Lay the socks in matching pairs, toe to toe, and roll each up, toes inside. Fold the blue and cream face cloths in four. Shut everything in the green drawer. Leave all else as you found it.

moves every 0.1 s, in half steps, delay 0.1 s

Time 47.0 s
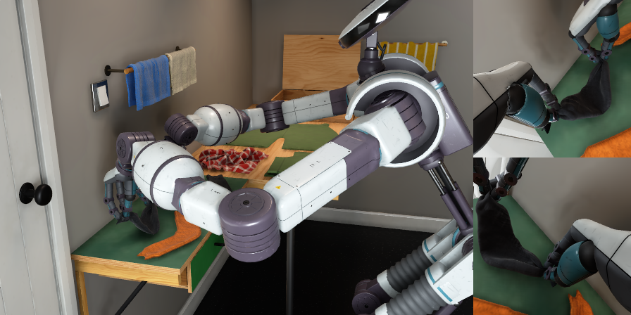C518 R423658641499600500401499487000t523545654i530564655m509560654e528614728 L415651594500600500573500432000t521451654i532435655m503440654e503612486

R512462507 L527472536
R516460520 L529474544
R523462531 L532478549e486496516
R528464542 L534484549e484494519
R532468549 L531488545
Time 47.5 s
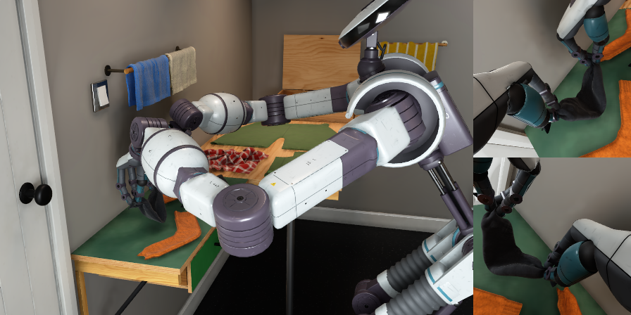C518 R428648647499600500401499488000t523545654i530564655m509560654e532609735 L423644605500600500574500432000t521451654i532435655m503440654e499611490

R533472553 L533494543
R535480552 L530500540
R535488551e539488543 L529500538
R532496547e538488541 L530500540
R531498545499498498500 L530500540
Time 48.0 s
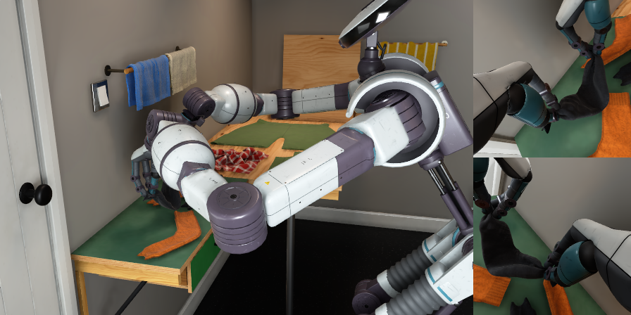C518 R437643660499600500401499488000t523545654i530564655m509560654e541607745 L431643615500600500573500432000t521451654i532435655m503440654e497613495

R533500545 L531502537
R533500545501498498500 L532502539
R533502545 L532502539
R533502545500498500500 L532502539e487502522
R533502545500496500500 L532502539
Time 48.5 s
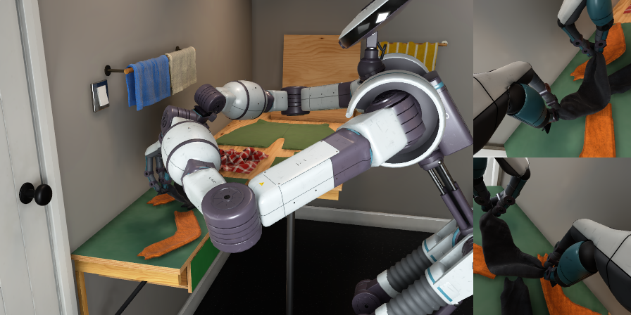C518 R447643673500600500401500486000t523545654i530564655m509560654e555606756 L440644627500600500573500432000t521451654i532435655m503440654e493615502

R535502544 L532500539
R535500544499498498500e548488532 L532502539
R536502546e550486532 L534502540
R536502546500498500500 L534502540
R536504546 L532504541
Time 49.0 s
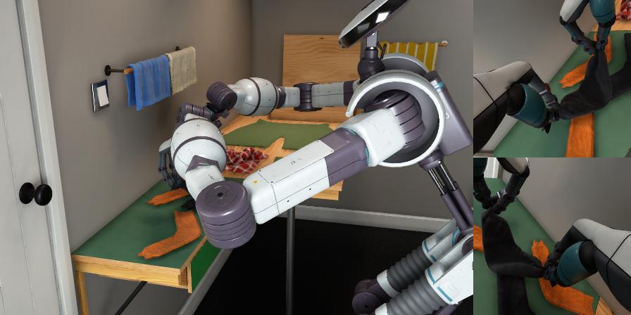C518 R456644684500600500401500484000t523545654i530564655m509560654e566604763 L448644637500600500573500432000t521451654i532435655m503440654e491617508

R536504546499498498500 L532504541
R538504546 L534504540
R538504546500498500500 L533504538
R538504546500496500500 L534506540
R538506548e558482523 L536506542e489506536
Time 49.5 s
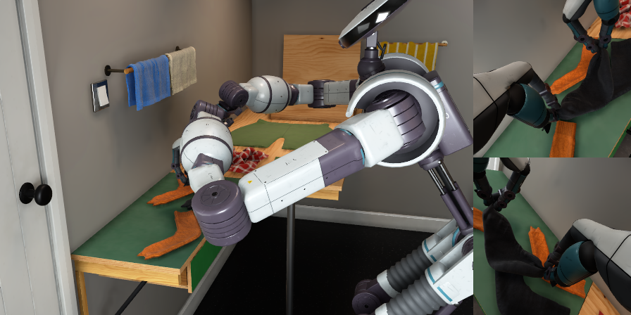C518 R466645697500600501402500482000t523545654i530564655m509560654e581603770 L457645648500600500573500432000t521451654i532435655m503440654e488620517

R538508548499498498500 L536508542e489504536
R540508547 L534506540
R539510545499498498500 L533508538
R537508544500498500500 L533508538
R533508538 L528508534
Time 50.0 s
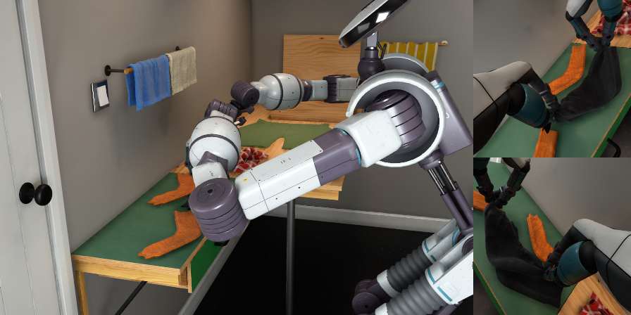C518 R478647711500600500402500480000t523545654i530564655m509560654e600598777 L468647660500600500573500432000t521451654i532435655m503440654e485623530

R527506532500498500500 L524506527
R519504522 L517504518
R510504514 L511504511
R504502507 L504502505
L501502502
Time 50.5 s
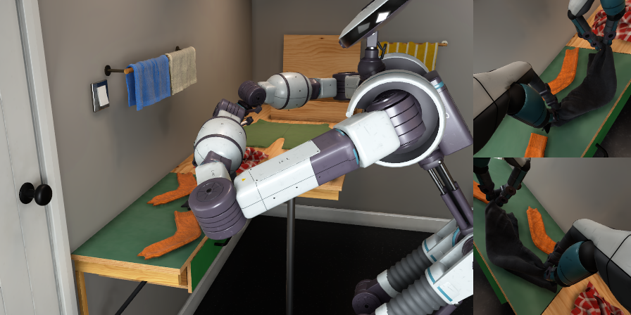C518 R483648716500600500402500479000t523545654i530564655m509560654e607596778 L472649664500600500573500432000t521451654i532435655m503440654e485625535

R500500500
L500500500
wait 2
R497504503 L496504501
R493510504 L492510502
R487516506 L487518504
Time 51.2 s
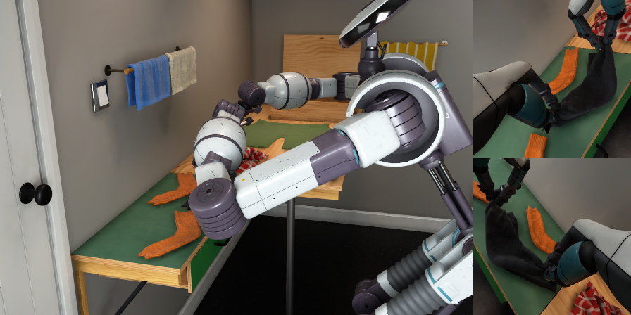C518 R482649717500600500402500479000t523545654i530564655m509560654e607597778 L471650665500600500573500432000t521451654i532435655m503440654e485625535

R482520509 L481522505
R480524510 L479524506e501504498
R480526510 L478526504e501502496
R482526509 L478526502
R482526509 L480528501
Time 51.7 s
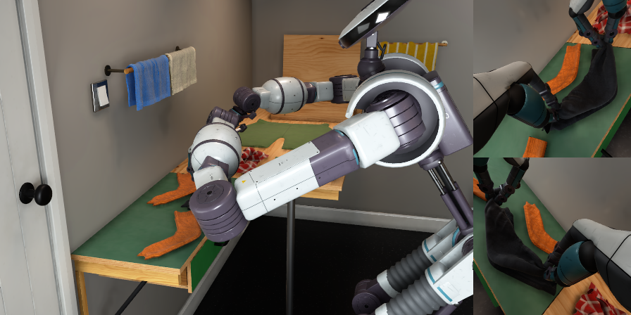C518 R477655719500600500402501479000t523545654i530564655m509560654e604599777 L466656666500600500573500432000t521451654i532435655m503440654e485626535

R484528509e489504497 L482528501
R486530508 L484528500
R488530508 L484530500
R490532507 L487532499
R491530507 L489532499
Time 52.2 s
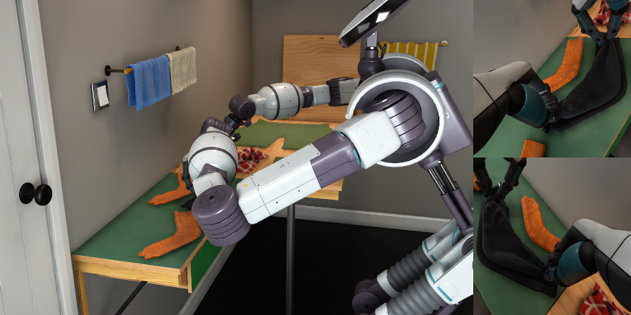C518 R473663722501600500402501479000t523545654i530564655m509560654e601602776 L461664666500600500573500432000t521451654i532435655m503440654e487630534

R493530506 L489530499
R495526504 L491526498
R497522503 L495522497
R499516502 L498516499
R499510502 L498510499
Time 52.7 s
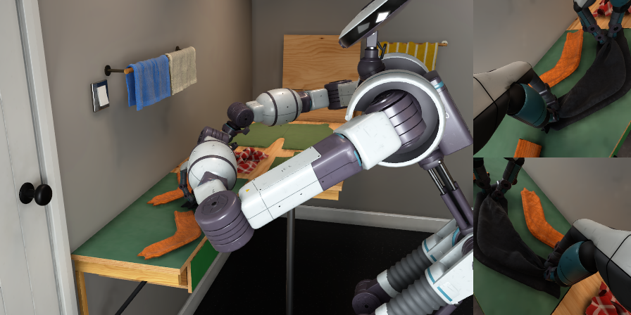C518 R471670723500600500402501479000t523545654i530564655m509560654e600605775 L459671666500600500573500432000t521451654i532435655m503440654e489633533

hold
L500502500
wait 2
Rt503538483i498475488 Lt505463483i497524489m503510494
Rt501524490i499488494m497499497 Lt503477490i497511494m502501497
Rt499496498i500514501m498519501 Lt501506499i499487500m502481501
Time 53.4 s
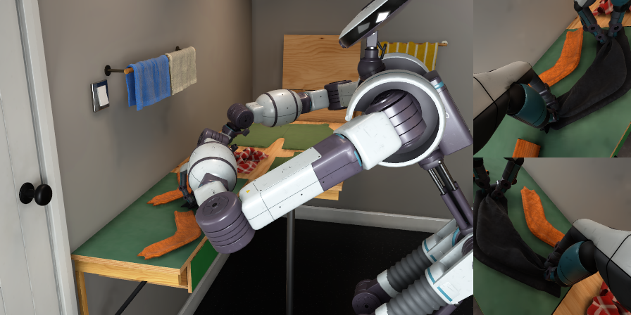C518 R471670723500600501402500479000t523546654i530565655m508561654e600605775 L459672666500600500573500432000t520451654i529434655m503439654e489633533

Rt498477499i499526500m498537503 Lt501526500i500472500m501468502
Rt499471500i499526500m499532501 Lt501532500m501473500
Rt499475500i499522498 Li500479499m502483499
Rt500490500i500510499 Lt500510500i500492499m501491499
Rt500498500m500501499 Lt500502500m501495500
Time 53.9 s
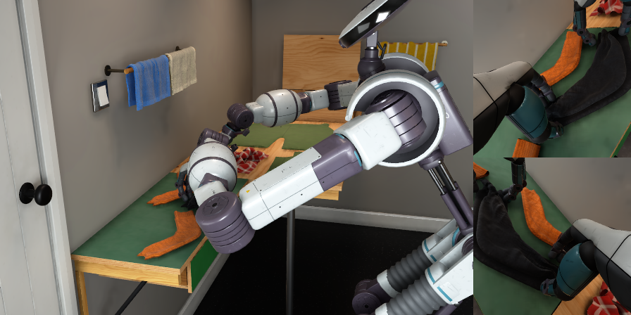C518 R471670723500600501402500479056t521519653i529596654m506596655e600605775 L459672666500600500573500432054t521480653i530405654m506407654e489633533

hold
Rt500501500
Ri500499500
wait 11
R500488500t500503500i500498500m500497500 L500486500t500497500i500503500m500503500
R500472500t501507500i500496500m500498500 L498472501t500493500m500502500e490482501
R498456501t500501500i500499500m500499500 L496456501t500498500i500501500m500501500e486476502
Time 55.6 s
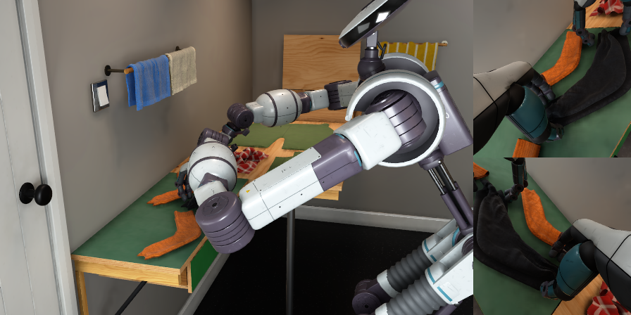C518 R471670723500600501402500479055t521520653i530595655m506596654e600605775 L459671666500600500573500432055t521480653i530405654m506405654e489633533

R494448502t500503500i500498500m500499500 L492450502t500497500i500501500m500501500e485474506
R483454505t500499500i500501500 L483454505t500502500
R471464508 L471462508
R452476513e460494492 L454474513
R437480520 L438480517
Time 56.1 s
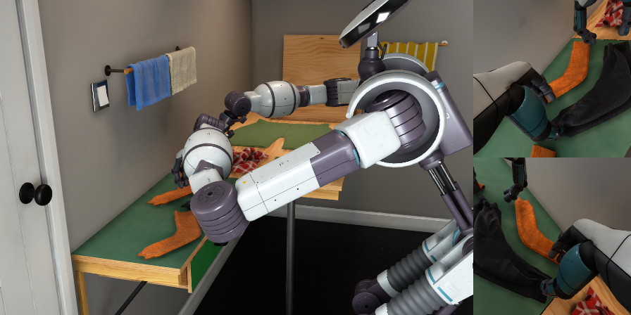C518 R467657724500600501402500479050t522523653i530593655m506593654e595602775 L454658667500600500573500432050t521477653i530407654m506407654e485625537

R433488521 L434488516
R435496520i500499500 L436496516
R439502519 L438500517
R442506516 L442506514e492490523
R446510515 L446510513e493490521
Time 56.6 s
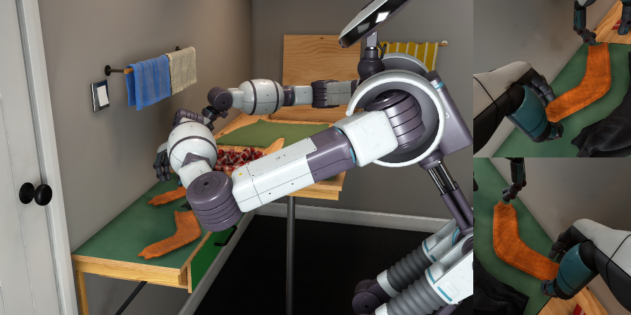C518 R451655729501600500402501479050t521523653i530593655m506593654e583604771 L438656671500600499573499432050t521477653i530407654m506407654e483623543

R452512513 L454512513
R471508508 L471508508
hold
hold
hold
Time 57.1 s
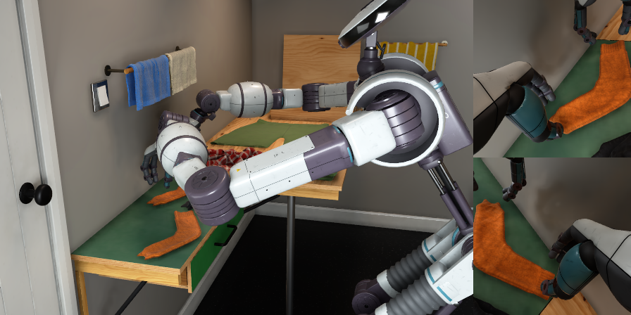C518 R441657732500600500402501479050t521523653i530593655m506593654e575606768 L428659674500600500573500432050t521477653i530407654m506407654e482622547

hold
hold
R498502501
L501500502
hold
